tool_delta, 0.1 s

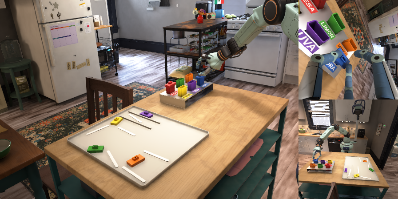R 258 445 1364, -58 64 51, 34 -38 86, 38, tips 0 -27 146, 23 13 146, -24 16 147. Base. Camera 574, -3 40 92, 100 6 0

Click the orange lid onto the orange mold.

R503502497500500500502t500498500i501501500m500499500 B500500500
